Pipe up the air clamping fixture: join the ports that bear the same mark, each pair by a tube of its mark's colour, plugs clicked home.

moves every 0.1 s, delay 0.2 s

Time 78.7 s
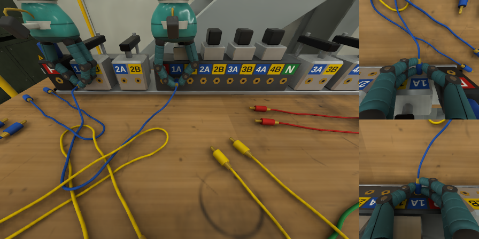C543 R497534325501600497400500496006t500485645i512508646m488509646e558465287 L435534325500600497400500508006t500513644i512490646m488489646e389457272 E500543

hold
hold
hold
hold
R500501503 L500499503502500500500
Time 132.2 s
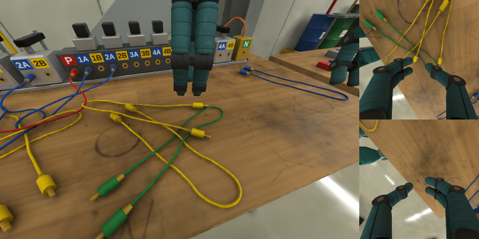C543 R562518288500600500526500597025t500478645i512520647m488520646e625453248 L503518292500600499507501600025t500521646i512479647m488479647e428453286 E500543

R504500540500508500500 L512521537
R505499547500510500500 L513531540501501500500
R504499539500509500500 L510531530
R502499526500506499500 L505524516
R501499513501503499500 L502513506
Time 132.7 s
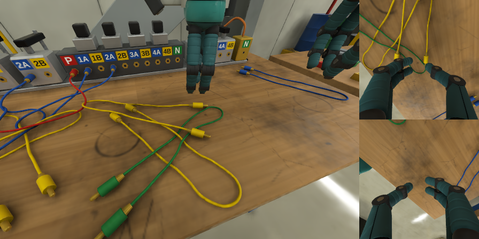C544 R564517307499600499540501592025t500478645i512520647m488520646e619457256 L508529309500600499507501600025t500521646i512479647m488479647e438461287 E500543

hold
hold
hold
L499506501500499500500
L499511502500498500500
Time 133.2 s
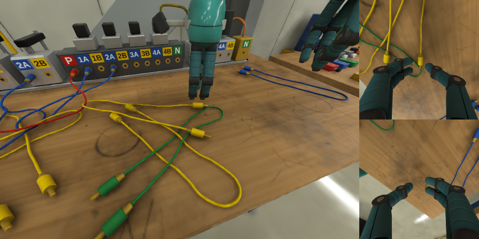C543 R564517310500600500542500591025t500478645i512520647m488520646e617457258 L509533311500600500507500600025t500521646i512479647m488479647e439463287 E500543

L499514502
L500515502
L500516501e502506500
L500515500e501505500
L500512500e501505499
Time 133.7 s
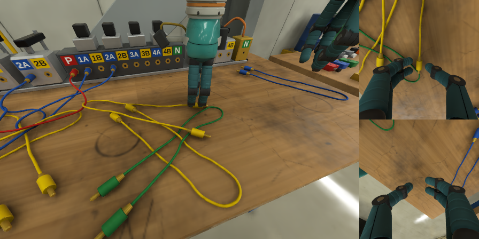C543 R564517310500600500542500591025t500478645i512520647m488520646e618457258 L509540312500600500506500600025t500521646i512479647m488479647e440467287 E500543

L500508500500499500500t500496500i500505500m500504500
L500506501t500495500i500506500
L500507501t500495500i500506500m500501501
Lt500495500i500506500m500499501
L500506501501500500500t500495500i500506500
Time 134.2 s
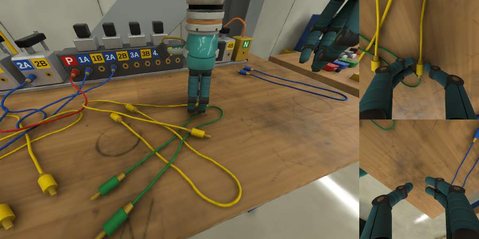C543 R564517310500600500542500591025t500478645i512520647m488520646e618457258 L509543312500600499505501600018t500517646i512483647m488480646e440469287 E500543

Lt500495500i500506500m500499501
Lt500499500i500502499m500499501
L500506501t500489495i500510496m500507499
Lt500478488i500518491m500516495
Lt500472483i500524488m500522492
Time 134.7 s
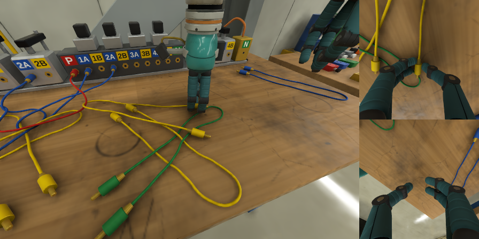C543 R564518310500600500542500591025t500478645i512520647m488520646e618457258 L509543312500600499506501600011t500512645i512488647m488480645e440469287 E500543

hold
Lt500476485
Lt500476486
hold
L500504502
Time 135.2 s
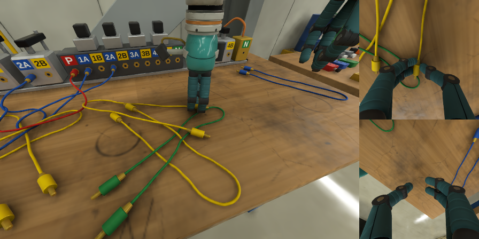C543 R564517310500600500542500591025t500478645i512520647m488520646e618457258 L509544312500600499506501600006t500509643i512488647m488482645e440469287 E500543

L500500502
L500494502
L500488502
L499482501500499500500
L496475502500495500500
R498501499 L492470504500489500500
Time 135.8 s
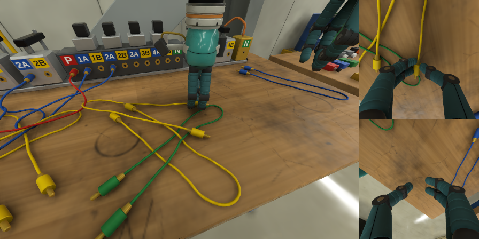C543 R564517310500600500542500591025t500478645i512520647m488520646e618457258 L509541312500600500505500600006t500509643i512488647m488483645e439467287 E500543

R490502496 L483472508500482500500
R479503492500499500500 L475479512500477500500
R466503488500497500500 L469485515500475500500e477488498
R456504484500497500500 L467489516500474500500
R451504481500497500500e476504522 L467491515499473501500
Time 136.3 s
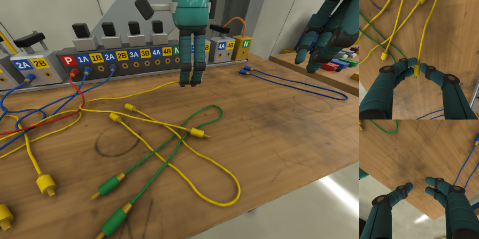C543 R559518309500600500542500591025t500478645i512520647m488520646e616458260 L501527316500600500480500598006t500509643i512488647m488483645e432460287 E500543

R449504481499496500500e471504524 L467492515499473501500
R449505481499496500500 L468492515500475500500
R449505481500497500500 L471493514500478500500
R449508481500497501500 L479496510500483501500
R451511482500497501500 L487497507500489501500
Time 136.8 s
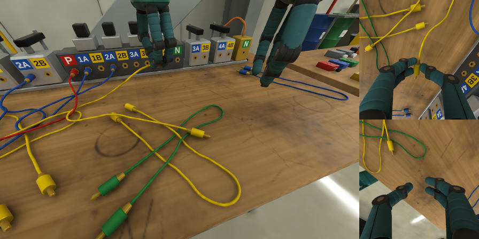C543 R533520299500600500536500593025t500478645i512520647m488520646e602461272 L484521324500600500435500576006t500509643i512488647m488483645e420456285 E500543

R459521485500498500500 L494498504500495500500
R468528488500498500500 L498499501
R480526492
R489519496500500501500
R496510498
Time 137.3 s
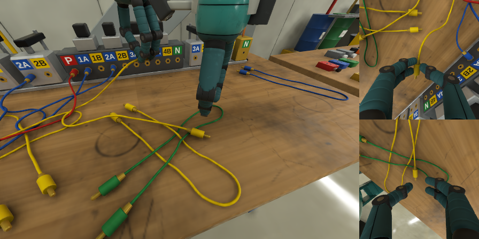C543 R507530290501600500531500595025t500478645i512520647m488520646e581470281 L477520328500600500422500563006t500509643i512488647m488483645e416455284 E500543

R499504499
L500501500
hold
hold
hold
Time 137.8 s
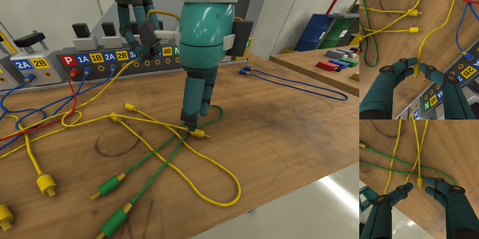C543 R506534290500600500531500595025t500478645i512520647m488520646e580472281 L477520328500600500422500563006t500509643i512488647m488483645e416455284 E500543

R501504500502501505500
R502509501503503509500
R502512501502503507500e515507494
R501514501501502503500
R500514501
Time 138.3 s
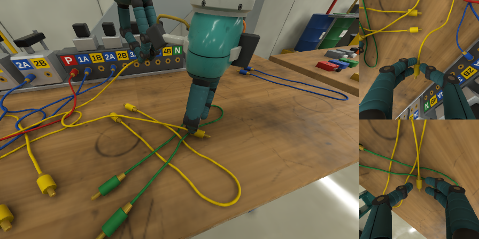C543 R506537290492600503534500594025t500478645i512520647m488520646e584474280 L477520328500600500422500563006t500509643i512488647m488483645e416455284 E500543

R500513500
R500510500
R500508500t500504500i500496500m500496500
R500505500i500495500
R500504499t500504500i500495500
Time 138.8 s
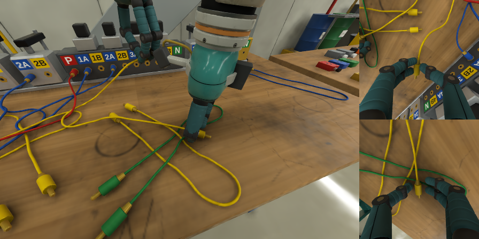C543 R506544290491599504535500594023t500479645i512520647m488519646e585478278 L477520328500600500422500563006t500509643i512488647m488483645e416455284 E500543

Rt500504500i500495500m500496500
R499504498t500499500i500495500m500501500
Rt500499500i500495500
Ri500495500
Ri500494500m500502501
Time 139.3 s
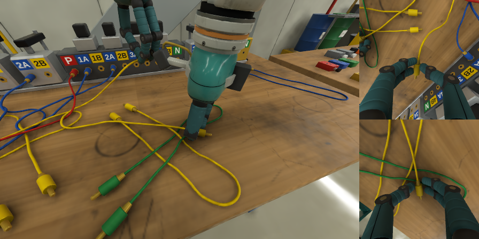C543 R506544291491599504535499594016t500482645i512513647m488519646e585478278 L477520328500600500422500563006t500509643i512488647m488483645e416455284 E500543

Ri500494500m500502501
Ri500494499
Ri500494499m500502501
Rt500505498i500495498m500498500
Rt500516493i500489494m500490497
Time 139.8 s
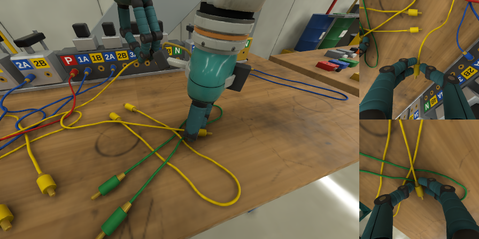C543 R506544290491599504535499594013t500482645i512505647m488520645e585478279 L477520328500600500422500563006t500509643i512488647m488483645e416455284 E500543

Rt500526487i500482489m500482494
Rt500526487i500481489m500480493
R500498498
R500493498i500480489m500480493
R500490499
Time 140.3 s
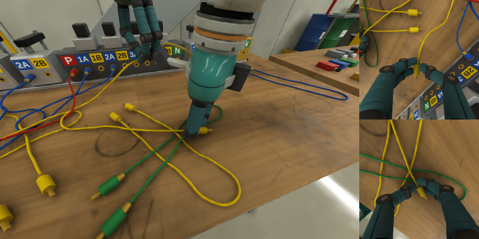C543 R506544290491600504535499594005t500488643i512503646m488518645e585478278 L477520328500600500422500563006t500509643i512488647m488483645e416455284 E500543

R500490500t500524487m500481493
R500486500
R500483500
R500489500
hold
